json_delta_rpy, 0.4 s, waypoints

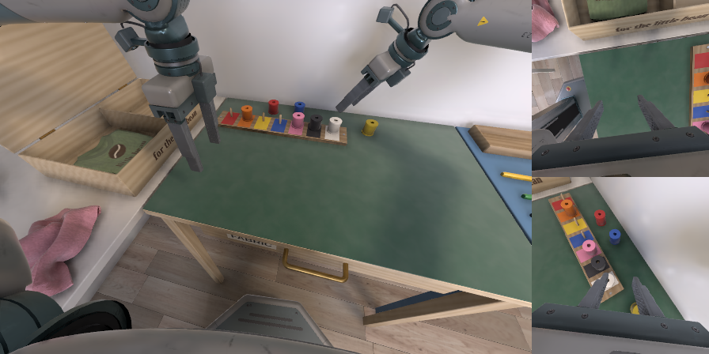R 699 -168 898, 33 34 -88, 71 -70 0, 56. L 428 177 913, 0 0 -100, 99 -12 0, 80. Base. Camera 132 9 1194, 64 8 -76, 12 -99 0

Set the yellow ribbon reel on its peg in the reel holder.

{"right": {"position": {"x": 1.9, "y": -86.2, "z": -20.4}, "rotation": {"roll": -0.5, "pitch": -0.1, "yaw": -7.1}, "grip": 0.46}, "left": {"position": {"x": 0.0, "y": 0.1, "z": -0.1}, "rotation": {"roll": -0.3, "pitch": 0.2, "yaw": 0.1}}, "base": {"forward": -0.5, "left": 0.1, "turn_left": 0.0}}
